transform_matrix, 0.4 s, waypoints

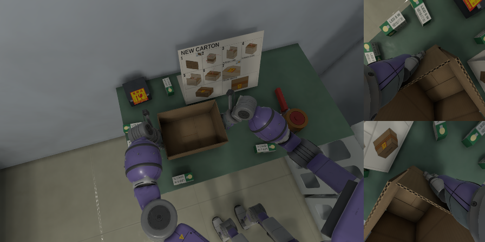R 575 54 134, 18 86 -48, -5 -48 -88, 30, tips 56 104 75, 27 144 96, 5 154 101, -18 147 95. L 598 201 134, -12 -87 -48, -11 -46 88, 29, tips 55 -104 75, 26 -143 98, 5 -153 102, -18 -144 98. Base. Camera 351 280 987, 32 -15 -94, -41 -91 0
right matrix: 0.982 -0.047 0.181 0.575 -0.181 -0.475 0.861 0.054 0.045 -0.879 -0.475 0.134; gripper: 0.030; thumb: 0.056 0.104 0.075; index: 0.027 0.144 0.096; middle: 0.005 0.154 0.101; ring: -0.018 0.147 0.095
left matrix: 0.986 -0.112 -0.120 0.598 -0.159 -0.464 -0.871 0.201 0.042 0.878 -0.476 0.134; gripper: 0.029; thumb: 0.055 -0.104 0.075; index: 0.026 -0.143 0.098; middle: 0.005 -0.153 0.102; ring: -0.018 -0.144 0.098
base: 0.000 0.000 0.000

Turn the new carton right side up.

right matrix: 0.985 -0.115 0.125 0.577 -0.164 -0.459 0.873 0.042 -0.044 -0.881 -0.471 0.118; gripper: 0.028; thumb: 0.057 0.103 0.076; index: 0.026 0.143 0.098; middle: 0.004 0.152 0.103; ring: -0.018 0.146 0.096
left matrix: 0.985 -0.032 -0.168 0.605 -0.163 -0.472 -0.866 0.210 -0.052 0.881 -0.470 0.117; gripper: 0.030; thumb: 0.059 -0.102 0.076; index: 0.026 -0.144 0.095; middle: 0.004 -0.153 0.102; ring: -0.018 -0.145 0.097
